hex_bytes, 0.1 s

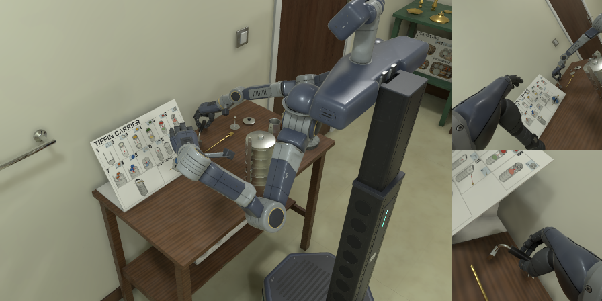R -108 1169 1682, -26 97 5, -95 -26 18, 14, tips 15 31 125, 24 60 126, 6 60 125, -10 41 59, -21 41 53. L -110 837 1056, -11 87 49, 19 50 -85, 96, tips 15 28 114, 21 -121 115, 4 -122 116, -13 -122 112, -28 -118 91. Base. Camera 1255, 0 62 79, 100 0 0

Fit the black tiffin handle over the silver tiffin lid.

8258246EC8187EC834FFF800800800800800800800800800800800800800800800800800800800800800002800800800800800800800800800800800800800800800800800800
